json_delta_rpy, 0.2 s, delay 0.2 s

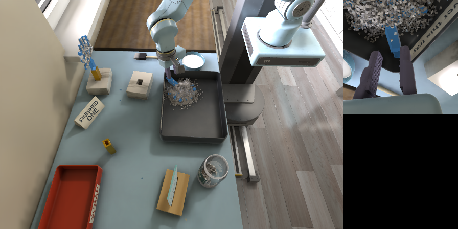R 355 -508 60, 13 13 -98, 70 -72 0, 28. Base. Camera 865 -498 614, -51 0 -86, -2 100 1

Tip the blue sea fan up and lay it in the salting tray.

{"arm": {"position": {"x": -2.1, "y": -0.9, "z": -13.5}, "rotation": {"roll": 0.0, "pitch": 0.0, "yaw": 0.8}}}
